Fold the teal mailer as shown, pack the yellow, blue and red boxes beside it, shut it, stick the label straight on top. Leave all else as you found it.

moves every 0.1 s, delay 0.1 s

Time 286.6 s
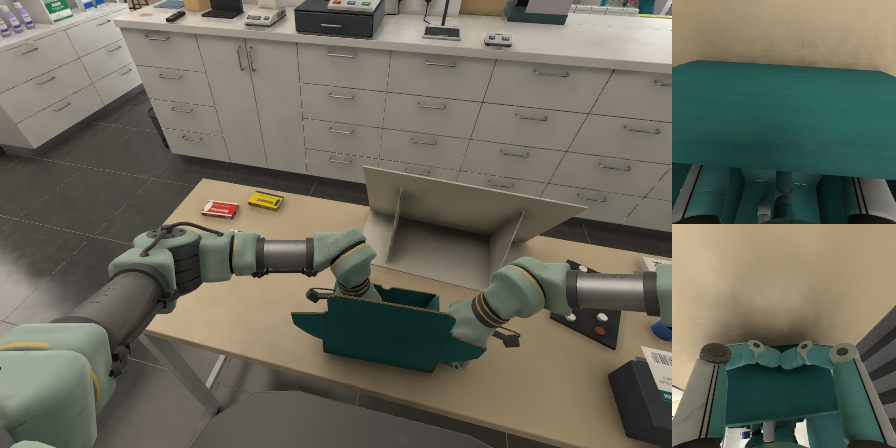C546 R549664320459591498440471425014t500488628i506501626m477513633e616569284 L514668332516598492464513592000t500508628i506495629m493496630e436599323

Ri498501501m506497496
R498499499t500498501i500503501m505497496
R497499500t500491504i508508504m502499498
R496499500500499497500t500485504i517513506m499501499
R495499500499499493500t500485505i518513506m498501500
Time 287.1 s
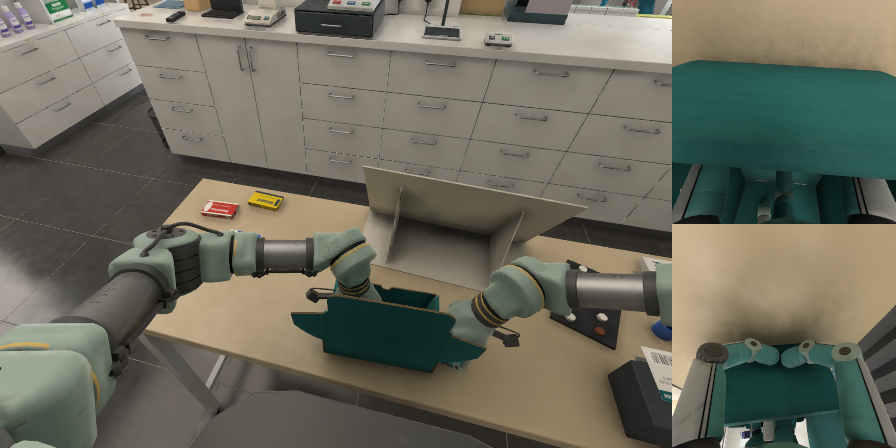C546 R548664320459591498440471425026t500480631i513506629m476514633e616569284 L514668332516598492464513592000t500508628i506495629m493496630e436599323

R496500500498499489500t500490502i515511504m498501500
R497501500497499486500i508505501
R498502501497499486500t500496501i498499500m501499499e472487524
R498502501497499486500t500500499i492495497m506497497
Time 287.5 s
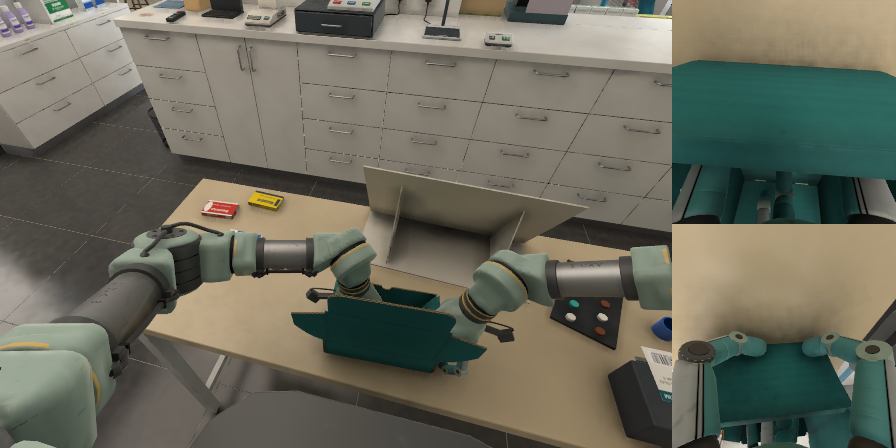C546 R547665320473596494437478425045t500469634i526515633m474515633e609565291 L514668332516598492464513592000t500508628i506495629m493496630e437599323

R499501500498500486500t500505498i487492495m511494495e475496518
R499502500498500486500t500508496i487493493m513492493
R499501500498500489500t500500499i505505502m496501502
Rt500497501i508508503m493504504
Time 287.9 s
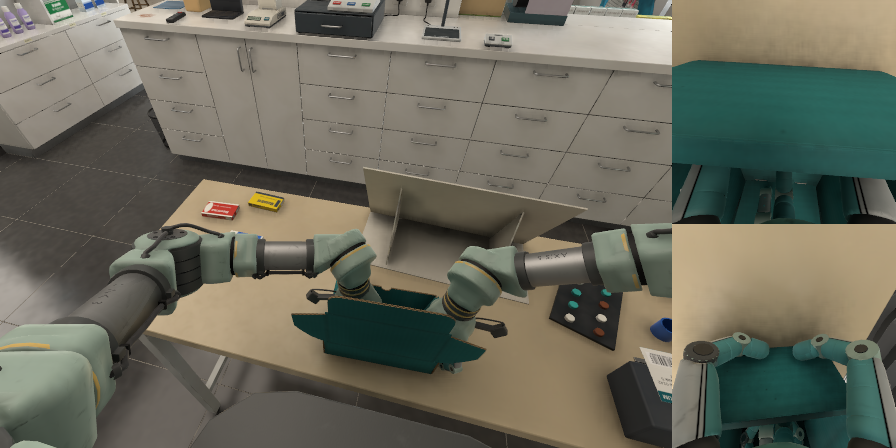C546 R547666320489599492435487425031t500474631i519508630m480512630e601563297 L514669332516598492464513592000t500508628i506495629m493496630e437599323

Ri509510503m491504504
Ri507506502m494503502
Ri501501500
Ri498498500
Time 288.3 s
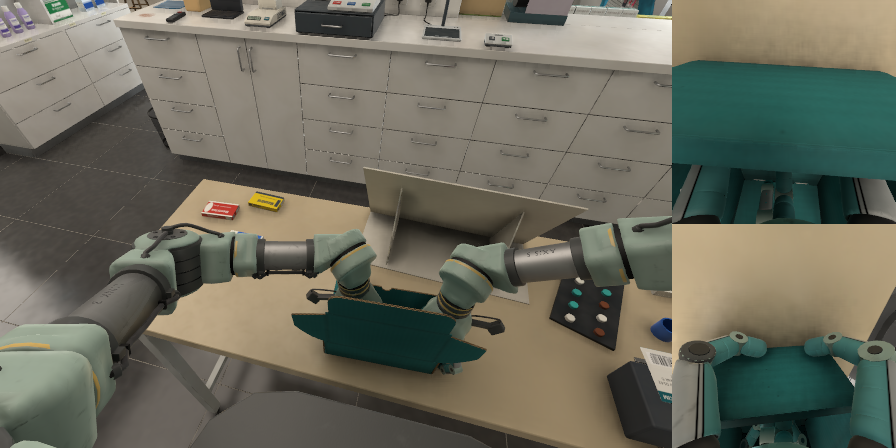C546 R547666320491599491435487425048t500471633i528517633m471516634e599563298 L514668332516598492464513592000t500508628i506495629m493496630e437599323

Rm501500500
Rm502499500
R501500498
Rm503498499
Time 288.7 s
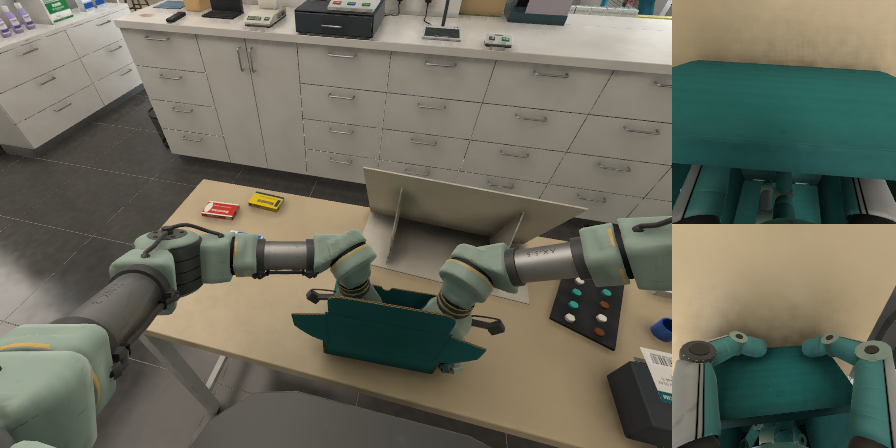C546 R547666320491599491435487425046t500471633i526515633m471516634e600563298 L514668332516598492464513592000t500508628i506495629m493496630e437599323

Rm503498499
Rm504499499
Rm504499499
hold
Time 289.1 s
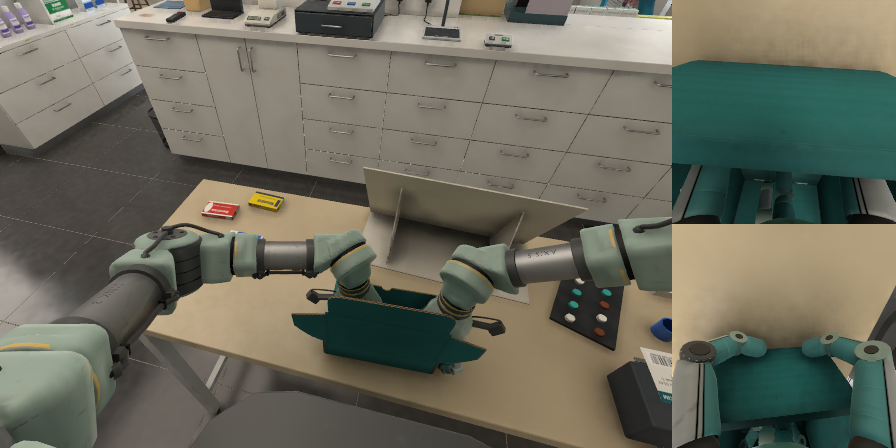C546 R548666320491599491435487426044t500471633i526515633m473515633e600563298 L514668332516598492464513592000t500508628i506495629m493496630e437599323

Rm503499499
Rt500510500i492495500m501500499
R501499499t500513500i489493500
R502499499t500512500i489493500
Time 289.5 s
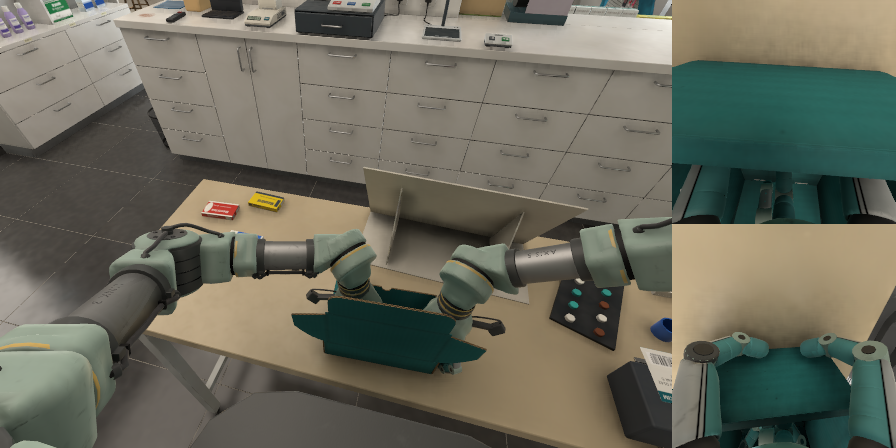C546 R548666320491599491434487426035t500477634i520512633m473515633e600563297 L514668332516598492464513592000t500508628i506495629m493496630e437599323

R502498499t500499498i498499497m506496497
Rt500502495i493497493m515491492
R501498499t500507492i488495489m521488487
R502499499t500506495i490495492m514492492
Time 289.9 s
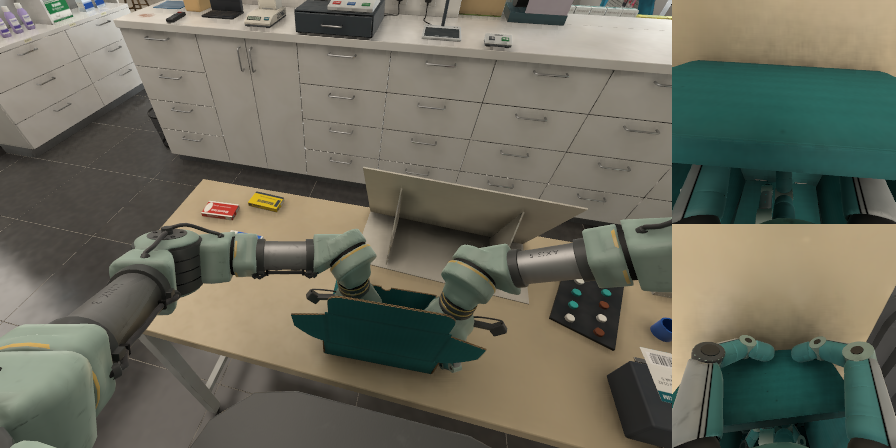C546 R548666320491599491435487425023t500481630i515507629m479512631e600563297 L514668332516598492464513592000t500508628i506495629m493496630e437599323

Rt500504498i493498496m510494494
R502498500t500506499i492498498m512493494
R502498499t500506499i492498498m513493493
R503498499t500505499i493499498m512493493
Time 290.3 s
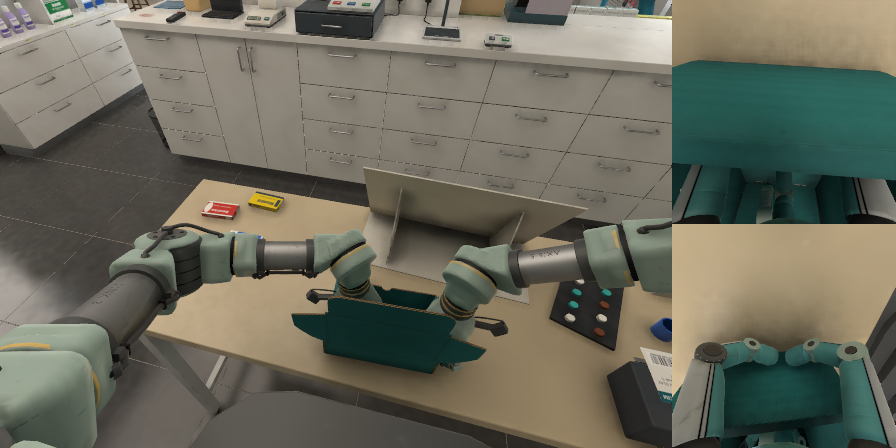C546 R549666320491599491435487425014t500486629i510503628m482510631e601563297 L514668332516598492464513592000t500508628i506495629m493496630e437599323

Rt500506498i491497496m514492492
Rt500506498i491497495m514492492
Rt500506497i490496494m514492491
Rt500506496i490497493m514492490
